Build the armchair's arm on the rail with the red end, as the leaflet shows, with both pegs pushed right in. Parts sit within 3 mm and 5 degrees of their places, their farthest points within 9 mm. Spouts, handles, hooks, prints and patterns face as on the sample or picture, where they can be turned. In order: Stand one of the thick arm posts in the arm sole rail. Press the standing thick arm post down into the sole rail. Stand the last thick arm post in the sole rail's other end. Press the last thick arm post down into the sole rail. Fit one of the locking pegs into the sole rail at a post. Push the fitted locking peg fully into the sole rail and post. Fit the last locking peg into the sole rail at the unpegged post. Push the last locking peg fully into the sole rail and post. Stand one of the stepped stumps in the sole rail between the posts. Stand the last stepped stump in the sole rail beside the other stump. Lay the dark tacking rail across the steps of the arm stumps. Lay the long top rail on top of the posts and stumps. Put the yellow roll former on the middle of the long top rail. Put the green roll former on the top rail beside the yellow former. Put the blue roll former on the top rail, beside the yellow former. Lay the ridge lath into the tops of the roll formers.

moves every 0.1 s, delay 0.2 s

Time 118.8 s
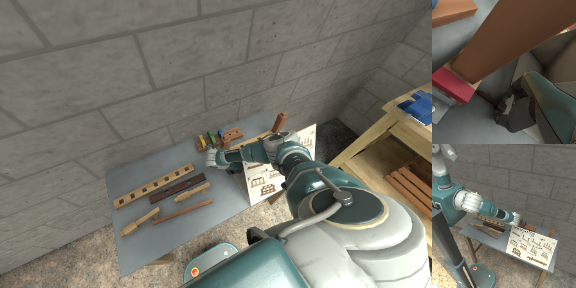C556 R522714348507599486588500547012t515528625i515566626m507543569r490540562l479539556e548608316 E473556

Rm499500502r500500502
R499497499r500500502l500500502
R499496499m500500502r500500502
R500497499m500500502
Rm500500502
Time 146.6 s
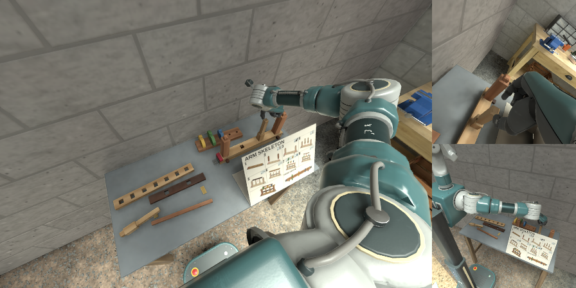C556 R560657396500599511589495546019t515523624i515571625m506543574r490541566l479539559e582569321 E473556

R481484484501492501500
R470484476501489501500e509491495
R461488470501487501500e507492496
R457492467501486501500e504495498
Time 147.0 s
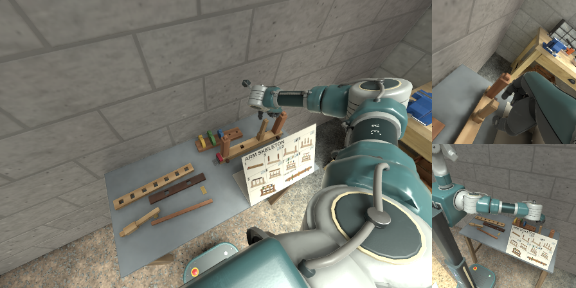C556 R550652388497599513582495557022t515521624i515572625m506543574r490541566l479539560e585566319 E473556

R456494466501486502500
R457495466501486502500
R457497466501485502500
R456498467501485502500
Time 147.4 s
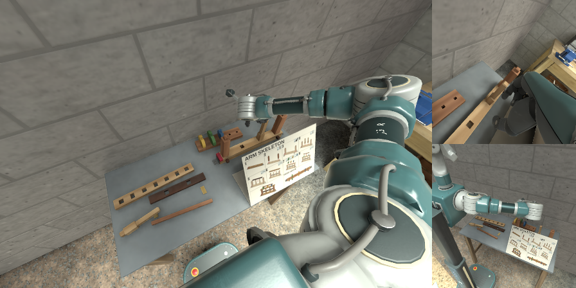C556 R534650375492599513570496572022t515521624i515572625m506543574r490541566l479539560e586565319 E473556

R456498466501486502500e489504507
R456498466500486501500
R456498467500486501500
R456500466500485502500
